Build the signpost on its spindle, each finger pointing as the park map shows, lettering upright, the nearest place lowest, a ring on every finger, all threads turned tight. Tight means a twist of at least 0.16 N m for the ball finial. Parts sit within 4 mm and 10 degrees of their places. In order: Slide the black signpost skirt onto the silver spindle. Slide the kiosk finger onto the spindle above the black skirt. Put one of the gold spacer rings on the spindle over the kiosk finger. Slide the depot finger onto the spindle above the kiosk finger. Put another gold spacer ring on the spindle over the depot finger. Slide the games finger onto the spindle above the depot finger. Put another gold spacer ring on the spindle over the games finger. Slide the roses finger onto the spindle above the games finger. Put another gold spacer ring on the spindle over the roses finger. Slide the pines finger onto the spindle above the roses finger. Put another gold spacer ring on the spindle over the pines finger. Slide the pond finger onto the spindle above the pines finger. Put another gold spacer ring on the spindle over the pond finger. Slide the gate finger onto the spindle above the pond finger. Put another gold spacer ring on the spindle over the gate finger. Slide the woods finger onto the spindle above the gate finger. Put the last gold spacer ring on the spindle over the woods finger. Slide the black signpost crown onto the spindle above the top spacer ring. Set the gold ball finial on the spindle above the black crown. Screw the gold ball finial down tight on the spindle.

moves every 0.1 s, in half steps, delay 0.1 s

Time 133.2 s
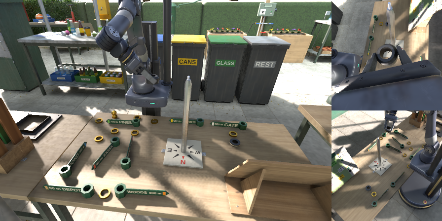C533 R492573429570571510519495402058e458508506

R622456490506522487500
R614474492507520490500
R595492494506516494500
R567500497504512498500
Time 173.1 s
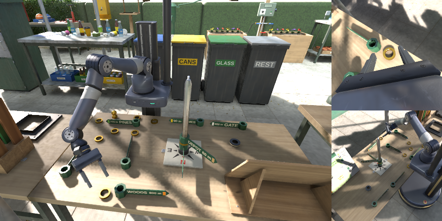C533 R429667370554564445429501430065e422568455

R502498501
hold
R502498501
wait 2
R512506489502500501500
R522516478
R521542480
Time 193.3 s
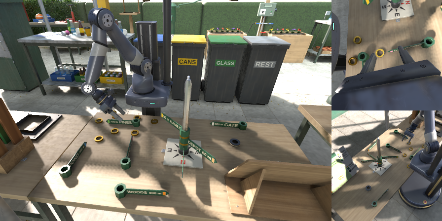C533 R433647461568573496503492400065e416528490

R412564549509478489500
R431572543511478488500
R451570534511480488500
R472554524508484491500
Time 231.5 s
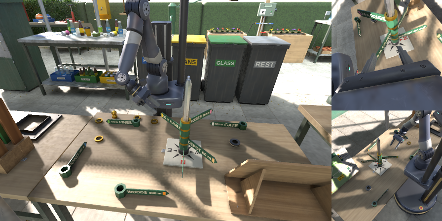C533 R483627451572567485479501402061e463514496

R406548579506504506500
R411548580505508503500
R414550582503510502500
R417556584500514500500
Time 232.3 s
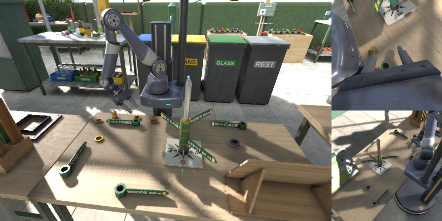C533 R449651486569566471460501408061e425529509

R480576552497514498500
R492558533498508496500
R498538521499504497500
R502518508
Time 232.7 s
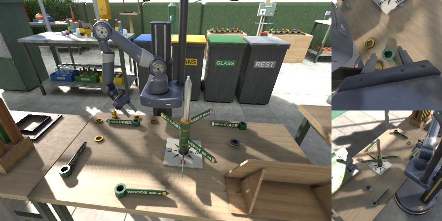C533 R446664494568564464453500412061e412542516

hold
R500500500
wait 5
R503500499
hold
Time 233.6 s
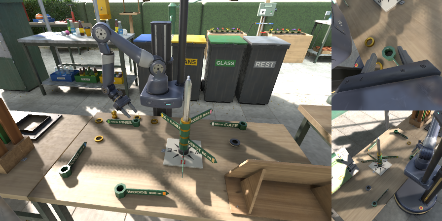C533 R446665494568564464453501412061e411542516

R501500498
hold
hold
R517506492
R530518484
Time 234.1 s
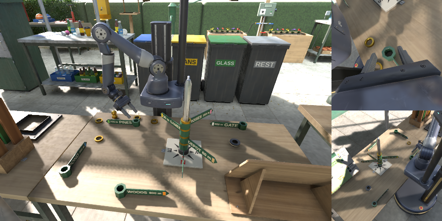C533 R448665493568564464453501412061e411543515

R529544486
R517564492
R508558496
R504538498
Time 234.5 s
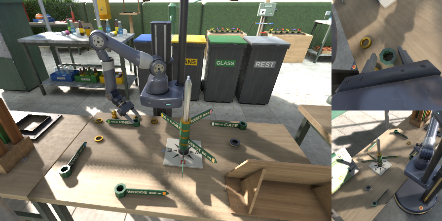C533 R452676491568564464453501412061e406554510

R500518500
hold
hold
R500500500499500502474
hold
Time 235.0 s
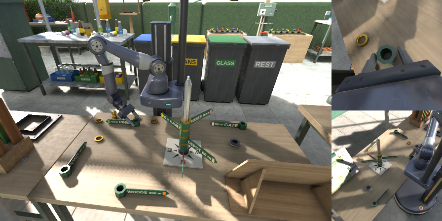C533 R452679491568564464453501412061e404557510

hold
R502498501
hold
hold
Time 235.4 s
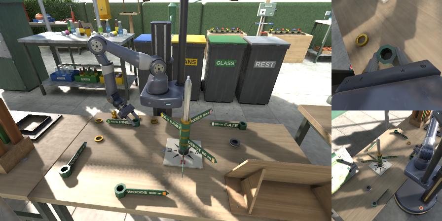C533 R452679491568564464453500412048e404557510

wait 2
R500480500
R501456498
R502428489498496499500
R504404479497492501500
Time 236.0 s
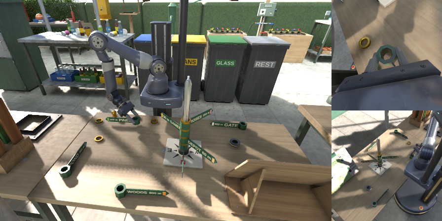C533 R452670490568564465454500411048e409548510

R514390461494486501500
R527386446493482500500
R539390442494480498500
R547388444496480499500
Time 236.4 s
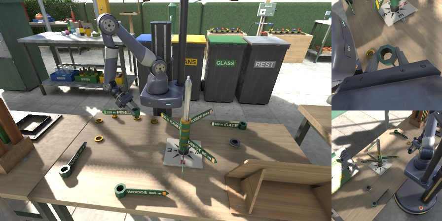C533 R457646480572563471466496406048e431526504

R553390446497482498500
R557392447498482496500
R557394447498482496500
R557396447499484497500
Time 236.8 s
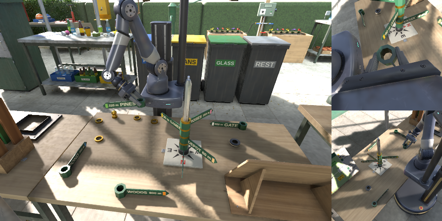C533 R469623468576562481480496402048e455512506

R557396444499484497500
R557396444498484499500
R558396442497484501500
R558396442496486502500
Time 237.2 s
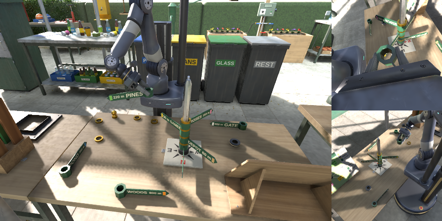C533 R482601456578562491492496400048e472506512

R559396443496486502500
R563398446494484501500
R567400446496484499500
R574404446497482501500
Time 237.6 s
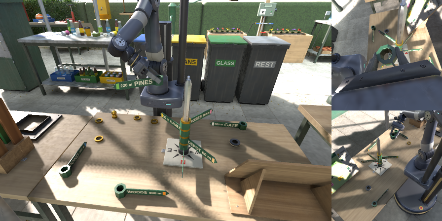C533 R497579444577564499505493400048e479505516

R583414447500480500500
R589430449503480499500
R591452450506482499500
R585476456510484499500
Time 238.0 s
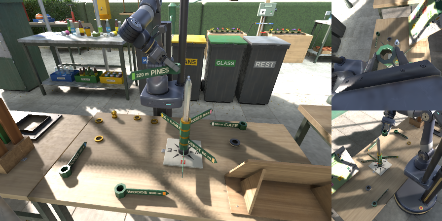C533 R516564434575565513520496402048e482506508

R560494468510488499500
R536502478506492499500
R514502490
R504500498500500500500
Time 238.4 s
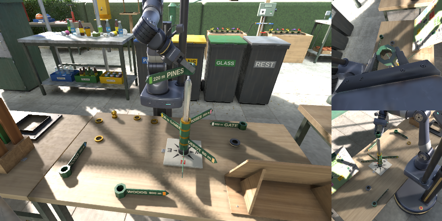C533 R526564429574564521527501404048e484509499

R497498501
hold
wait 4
R495496504
hold
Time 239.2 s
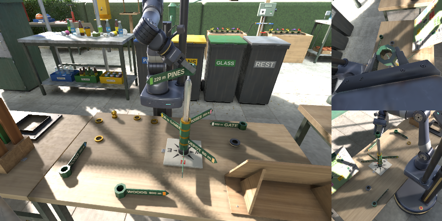C533 R526564429574564521526501404048e484509499

hold
hold
R499514502
R499532502
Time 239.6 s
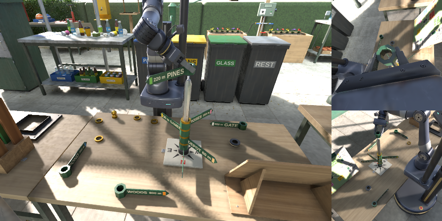C533 R525565429574564521526501404048e484509499

R499546502499500502500
R499552502
R499562502
R499572502
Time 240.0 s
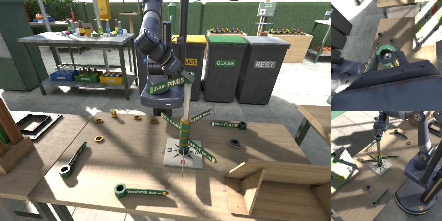C533 R526578429574564521526501404048e484510496

R499588502
R497604501
R497610501
R498612503
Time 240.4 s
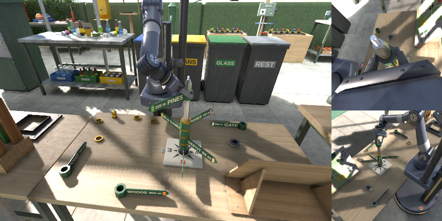C533 R526600429574564521526501404048e484515487

R498604503
R496594502
R499568502
R499540502500500500514
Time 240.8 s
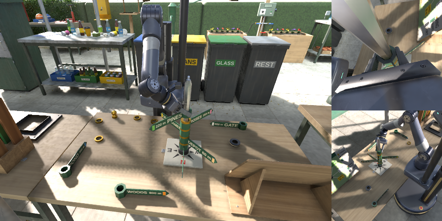C533 R526621429574564521526501404048e483522476

R498516503
hold
hold
hold
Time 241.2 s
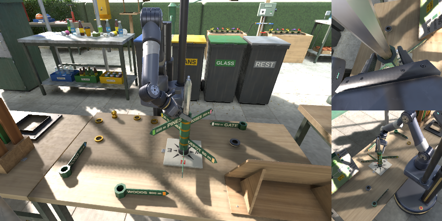C533 R525623429574564521526501404062e483523475

hold
R487484498
R473466494
R448450487497500501500
R428446486494502501500
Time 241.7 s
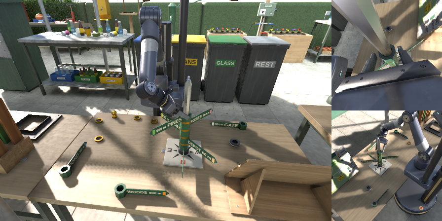C533 R519617427574565520526500404062e481521478

R420466505486504503500
R422498530479502506503
R427534562486496507500
R430560583496492509500
